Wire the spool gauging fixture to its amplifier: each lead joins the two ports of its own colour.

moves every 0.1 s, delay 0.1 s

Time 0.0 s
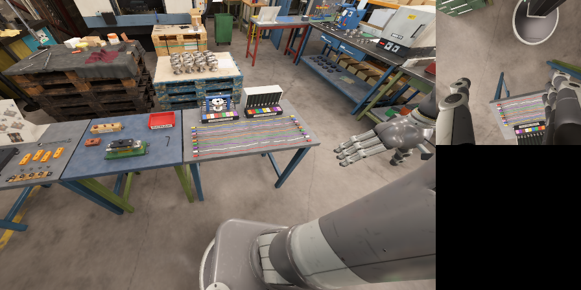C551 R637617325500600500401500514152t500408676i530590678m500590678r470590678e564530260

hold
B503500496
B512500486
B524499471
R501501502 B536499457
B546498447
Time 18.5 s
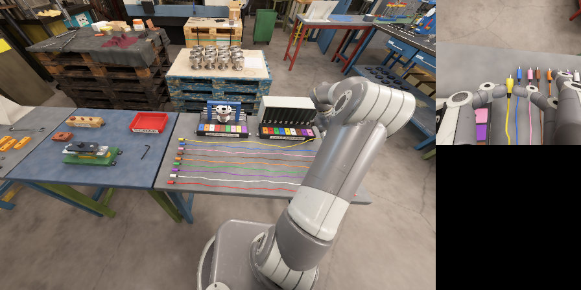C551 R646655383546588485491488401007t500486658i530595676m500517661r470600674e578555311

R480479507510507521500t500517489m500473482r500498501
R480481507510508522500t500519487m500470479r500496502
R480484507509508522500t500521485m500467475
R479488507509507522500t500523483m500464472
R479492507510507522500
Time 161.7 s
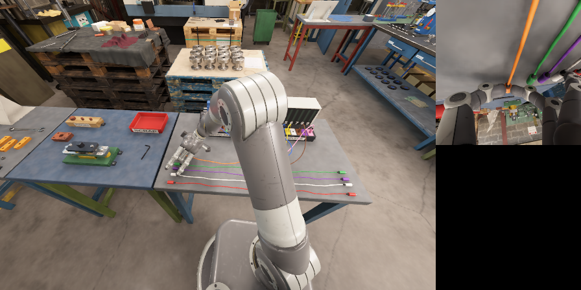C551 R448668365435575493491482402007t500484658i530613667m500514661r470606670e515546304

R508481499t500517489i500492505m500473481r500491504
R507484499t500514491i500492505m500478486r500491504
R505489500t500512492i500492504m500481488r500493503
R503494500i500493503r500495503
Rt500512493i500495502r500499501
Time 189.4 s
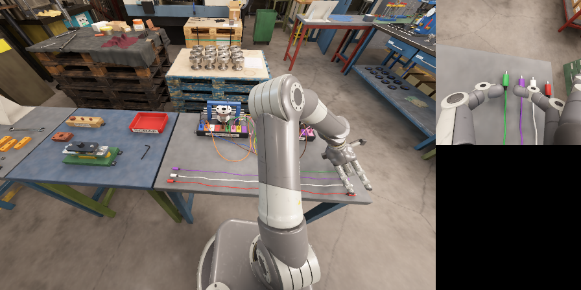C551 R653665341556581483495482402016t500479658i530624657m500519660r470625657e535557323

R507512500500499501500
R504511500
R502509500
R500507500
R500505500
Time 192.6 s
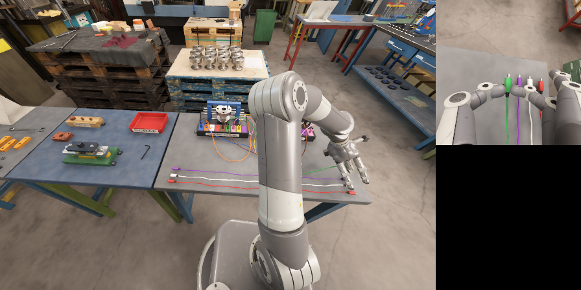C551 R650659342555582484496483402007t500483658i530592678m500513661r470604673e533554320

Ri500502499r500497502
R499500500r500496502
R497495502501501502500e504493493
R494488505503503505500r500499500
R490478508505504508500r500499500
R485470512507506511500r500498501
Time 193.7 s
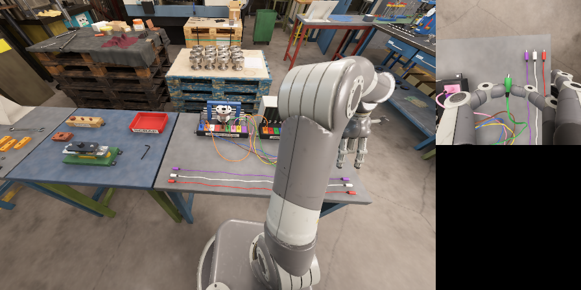C551 R634631355517599498478501403007t500483658i530595676m500513661r470595676e543540302

R471472531512510521500t500524483m500464471
R470481534512510521500
R468487536513510522500
R468492539513510522500m500464470
R468495539512510521500
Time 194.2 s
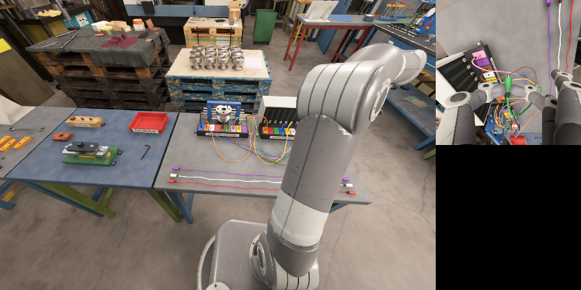C551 R616620374480596520457510410007t500484659i530595676m500514661r470595676e551541303

R467497539512510521500
R467497539513511521500
R467496539513511521500
R467498539513511521500
R467505539513511521500
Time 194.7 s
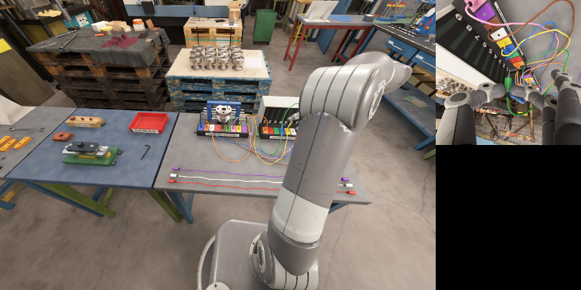C551 R598618396453575547436508423007t500484659i530595676m500514661r470595676e553544307

R468515537512510520500
R476534527509508515500t500524482m500462469
R486553515506504509500
R494561504503499504500
R499559497501493501500
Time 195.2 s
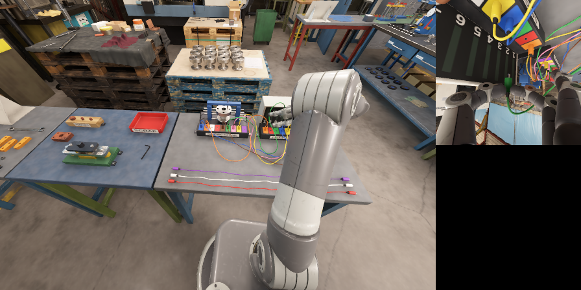C551 R587637409443556560428502430007t500484659i530595676m500513662r470595676e555552317

R501541493501486500500
R501522491500481500500
R501511490500482500500
R500507493500486500500
R500504496500490500500t500524483i500499500m500464471r500499501
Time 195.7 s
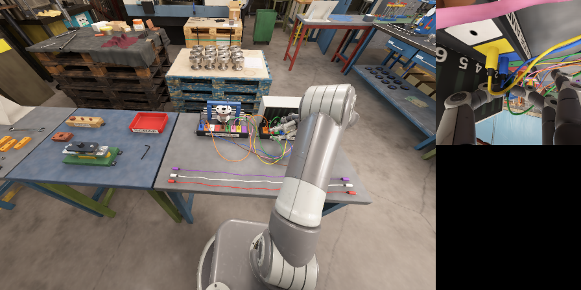C551 R586651404428555542451503413007t500484659i530595676m500513662r470595676e567563324

R500503497499494500500t500521486i500496502m500468476r500496502
Rt500518489i500493503m500472481r500491503
Rt500515491m500477485r500493503
Rt500513492i500498500m500479487r500499501
Ri500503499r500504499
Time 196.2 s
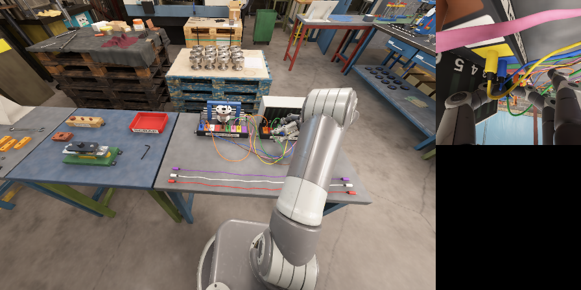C551 R586651403426556538456502410006t500484659i530588679m500513662r470588679e569564325

R500500500500500501500
R500503500501500502500i500504498r500504498
R501506500501499502500
R501507500500499502500t500514491i500502499m500477485
R500507500500500502500t500517489i500502499m500474482r500501499
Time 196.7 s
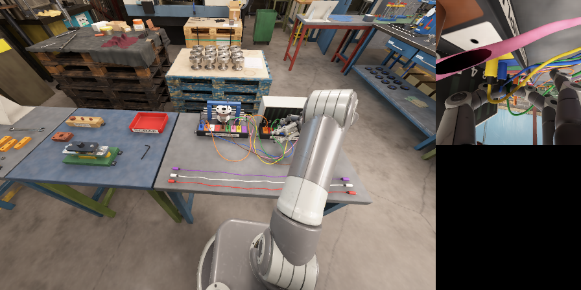C551 R587653403424554537457502410006t500484659i530593677m500513662r470593677e571566326

R500507500t500519488m500470479
R501506500t500521485m500467475
R501505500t500523484m500465472r500501500
R500504500t500525481m500462468
R500504500t500523484m500464472
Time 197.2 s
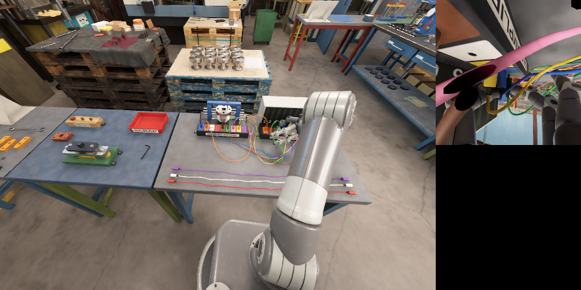C551 R587655403424553538456502410006t500484659i530594676m500514662r470595676e572567327

R500505500t500525481m500462468
hold
R501505500
hold
hold
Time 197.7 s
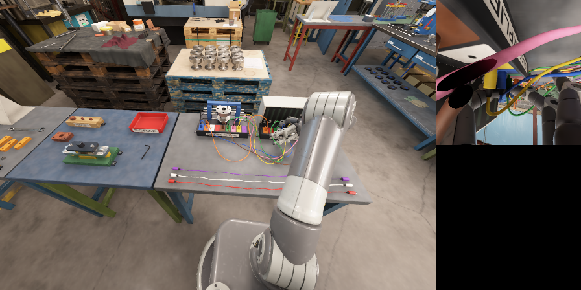C551 R587656404424553538456502410006t500484659i530594676m500514662r470595676e572568327

R500505500
R500506500
R500507500
R500508500
R500509500
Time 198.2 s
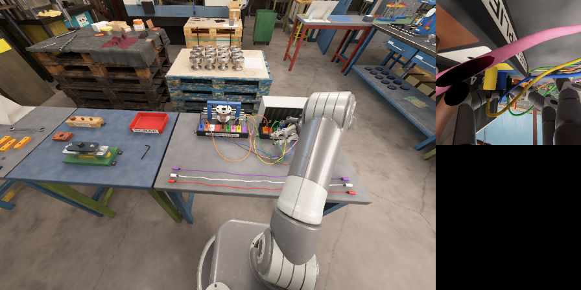C551 R587656404424553538456502410006t500484659i530594676m500514662r470595676e572568327

R500509500
R500510500
R500511500
R500511500
hold
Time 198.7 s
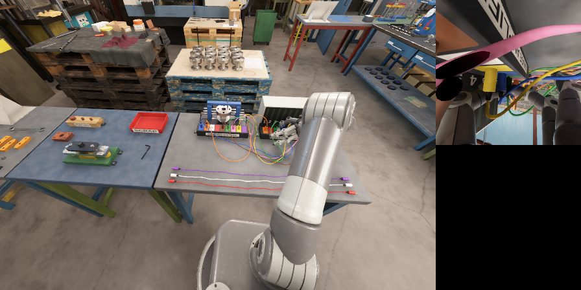C551 R587658404424553538456502410006t500484659i530594676m500514662r470595676e572569328

hold
hold
R500505500m500462469
R500504500t500520486i500507497m500469477r500507497
R500503500t500507494i500520489m500487490r500517491
Rt500497498i500519489m500502497r500521488
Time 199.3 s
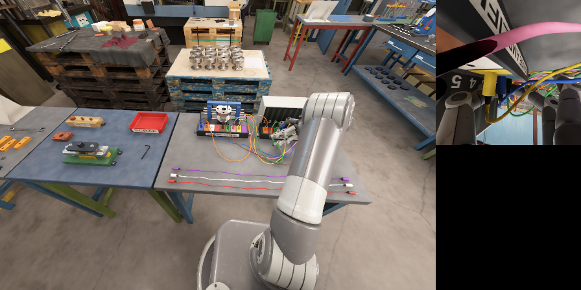C551 R587658403424553538456502410006t500484659i530602673m500513662r470602673e572568327

R500502500t500495499i500520487m500505498r500516489
R502499500t500495499i500514490m500506499r500512491
R504493499i500510492m500505501r500505496
R505487498t500499500i500504496m500502501r500506495
R505480497r500505496
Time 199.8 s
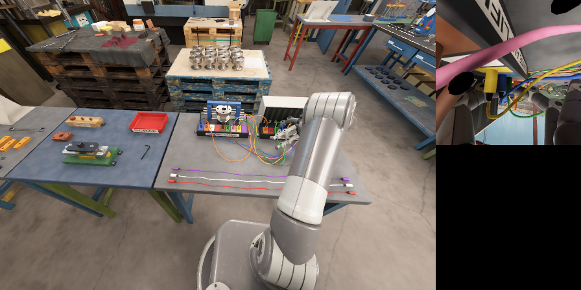C551 R588655403424553538456502410018t500478658i530624658m500519660r470620661e572567326

R504475497r500505496
R497468501m500499500
R490462505t500502499
R484453508r500502498
R483446508500499499500t500501500
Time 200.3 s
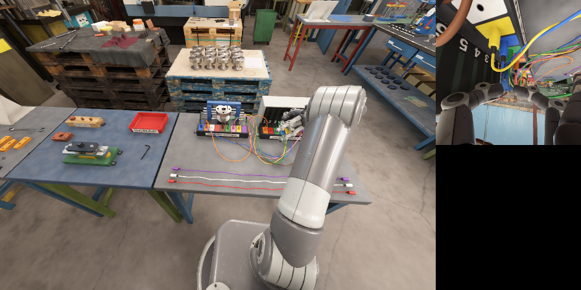C551 R586639404424553538456501410016t500479658i530624657m500518660r470623659e570561322

R489445500498498494500
R499452491496496487500
R511471481494495482500
R521491474492494478500
R527501471492493477500
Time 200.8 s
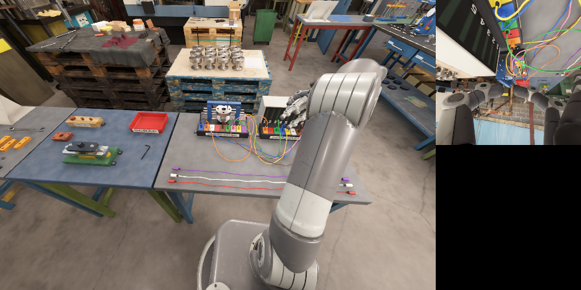C551 R587617397439574528463504407016t500480658i530624657m500518660r470623659e560548311

R527502470492493476500
R526502470491493476500
R526503470491493476500
R527504470491493475500
R526504470491493475500
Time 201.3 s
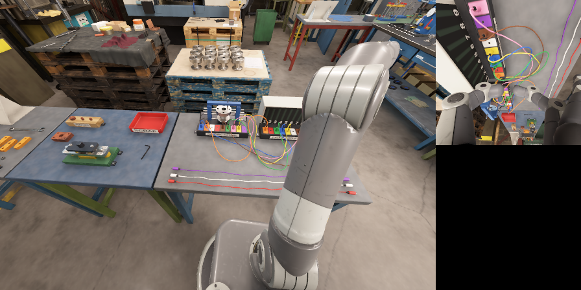C551 R603618380475597509477503403016t500480658i530624657m500518660r470623659e551542303

R526504470491493475500
R526505469491494475500
R526505469491494475500
R525505469491493475500e478492484
R526507469491493475500e480493484
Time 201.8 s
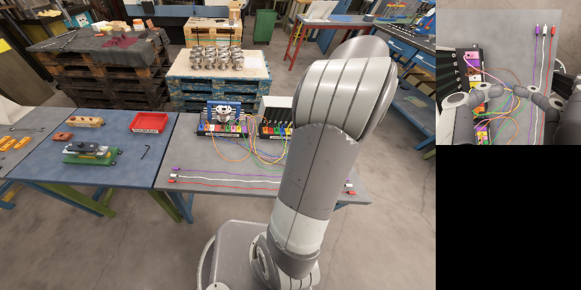C551 R619620363521598494489496401016t500480658i530624657m500518660r470623659e541536294

R527510468491494475500
R529519465491494476500
R530530464492494478500
R527541467494495483500
R524548469495497488500
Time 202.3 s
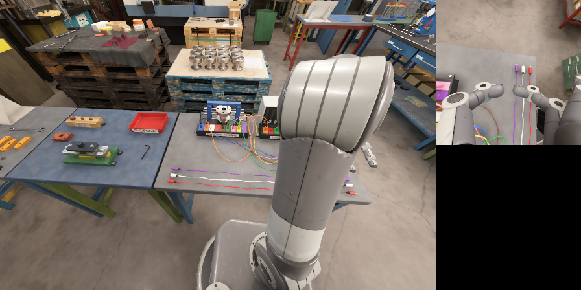C551 R635632345558580486497485401016t500480658i530624657m500518660r470623659e533535290

R520551473497499493500
R517550478
R513543482
R509534486500499499500e498517527
R505522491e495514521
